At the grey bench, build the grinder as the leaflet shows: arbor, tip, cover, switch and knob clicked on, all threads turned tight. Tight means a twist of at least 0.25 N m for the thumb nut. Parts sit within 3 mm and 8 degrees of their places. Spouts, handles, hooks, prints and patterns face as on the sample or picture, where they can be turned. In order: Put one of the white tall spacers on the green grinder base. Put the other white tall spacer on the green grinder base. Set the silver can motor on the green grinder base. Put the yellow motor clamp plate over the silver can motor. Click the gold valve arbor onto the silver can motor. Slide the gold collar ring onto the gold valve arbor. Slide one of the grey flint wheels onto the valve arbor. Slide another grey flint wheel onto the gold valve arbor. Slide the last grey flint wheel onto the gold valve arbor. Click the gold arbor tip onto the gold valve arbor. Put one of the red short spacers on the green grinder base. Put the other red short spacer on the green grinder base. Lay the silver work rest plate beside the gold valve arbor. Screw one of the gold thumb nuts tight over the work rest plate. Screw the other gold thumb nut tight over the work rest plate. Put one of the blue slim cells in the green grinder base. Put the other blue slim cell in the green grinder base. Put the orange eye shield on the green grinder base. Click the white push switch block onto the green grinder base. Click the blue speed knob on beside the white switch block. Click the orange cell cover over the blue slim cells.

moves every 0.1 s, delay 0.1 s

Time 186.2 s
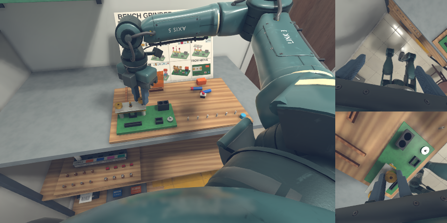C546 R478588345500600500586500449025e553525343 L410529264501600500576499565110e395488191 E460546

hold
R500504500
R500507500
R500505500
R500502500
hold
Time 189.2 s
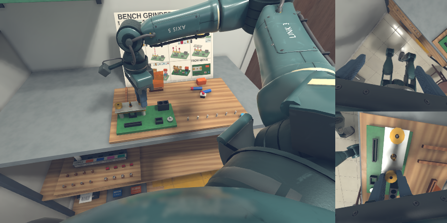C546 R478590345500600501456499590025e552521342 L410529264501600500576499565110e395488191 E460546

R499500499499510500500
hold
hold
R499500499499500500510
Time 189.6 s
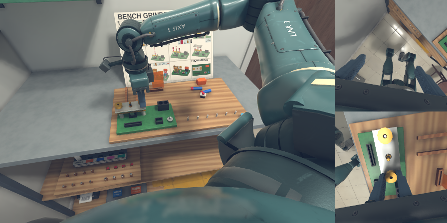C546 R478590345500600501473499596025e551519342 L410529264501600500576499565110e395488191 E460546

R499500499499500500509
hold
R500500500
R500500500500495500500
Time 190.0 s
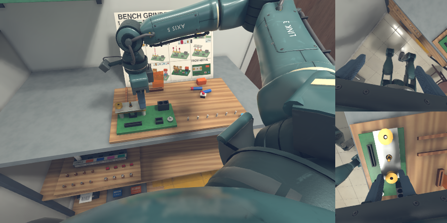C546 R478590345500600500473500596034e551519342 L410529264501600501576499565110e395488191 E460546

R499500500500487500500
R499500500500474500500
R500500500500459500500
R500500500500449501500
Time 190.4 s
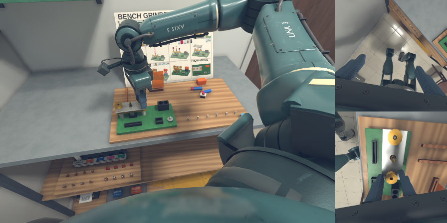C546 R477590345500600500447500585034e551520342 L410529264501600501576499565110e395488191 E460546

R500500500500445501500e501501500
R500500500500445500500
R499500500500445500500
R500500500500445500500
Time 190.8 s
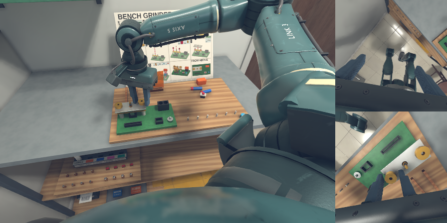C546 R477590345500600500402500520034e552521343 L410529264501600501576499565110e395488191 E460546

R500500500500444500500
R500500500500445500500e501500500
R500500501500445500500
R500500500500445501500
